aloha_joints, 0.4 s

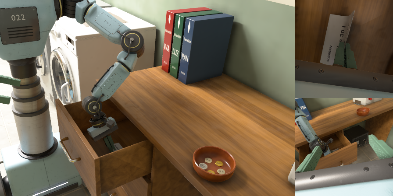R joints 18 29 -10 124 -101 65 -33, 430 -100 942, 39 88 -28, 92 -38 7, 110. L joints 68 33 -123 97 35 -65 94, 408 227 572, 34 24 -91, 3 -97 -25, 2. Torso joints 185. Camera 1209 -158 1340, -71 49 -50, 54 84 6
[1.184, 0.570, -2.147, 1.692, 0.604, -1.126, 1.633, 0.02, 0.312, 0.514, -0.173, 2.170, -1.755, 1.133, -0.572, 1.00, 0.185]

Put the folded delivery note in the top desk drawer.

[1.184, 0.579, -2.138, 1.708, 0.598, -1.120, 1.638, 0.36, 0.311, 0.515, -0.173, 2.169, -1.755, 1.133, -0.573, 1.00, 0.185]
